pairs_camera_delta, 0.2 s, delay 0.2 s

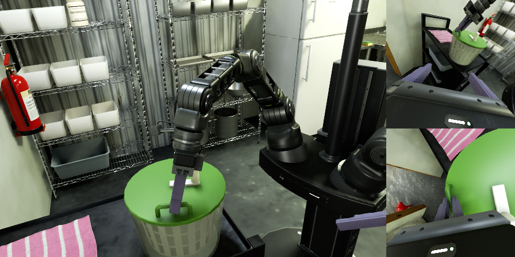R -43 187 658, -18 97 13, -3 -14 99, 12. L 297 234 528, -78 32 54, 33 -52 79, 110. Camera 692, -7 -89 -45

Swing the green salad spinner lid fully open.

R: position x=-1 y=-15 z=-4 rotation rx=-1.7 ry=+0.2 rz=-0.1 grip=-3 | L: position x=+0 y=+0 z=+0 rotation rx=-0.1 ry=+0.0 rz=+0.0
